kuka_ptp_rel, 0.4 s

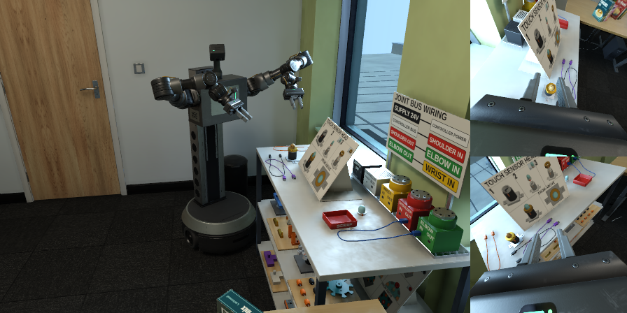R joints 118 45 -93 125 -62 -21 -34, 584 -174 1088, 74 35 -57, 42 -91 0, 33. L joints 130 45 -111 126 -49 -19 -34, 582 185 1088, 74 -35 -57, -42 -91 0, 33. Torso joints 626. Base. Camera 1979 -1251 1601, -75 54 -38, 59 81 -2

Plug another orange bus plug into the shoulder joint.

R: PTP_REL {A1 0.01, A2 0.18, A3 0.03, A4 0.07, A5 0.01, A6 0.08, A7 -0.08}
L: PTP_REL {A1 -0.03, A2 -0.13, A3 0.02, A4 -0.07, A5 -0.01, A6 -0.01, A7 0.06}
SET_base({forward 0.7, left 0.0, turn_left 7.93})
